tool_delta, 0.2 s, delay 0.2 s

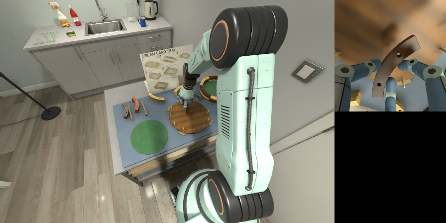R 115 596 507, -1 100 -1, -94 -1 -34, 31, tips 0 -25 147, 19 12 146, -19 12 145. Base. Head -22 53. Camera 696, 0 80 60, 100 0 0

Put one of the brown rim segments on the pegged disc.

R537406501500500499485t500503499i499498500m501498500 B500500500
